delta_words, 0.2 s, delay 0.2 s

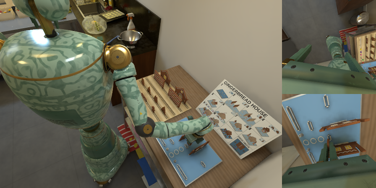R 322 840 335, -1 100 1, 88 0 47, 6. L -531 422 843, 0 100 0, 100 0 -3, 110. Base. Camera 942, 3 77 64, 100 -3 0

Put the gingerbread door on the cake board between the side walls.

R down 17 away 2 tipaway 0 open 1 L right 0 B500500500
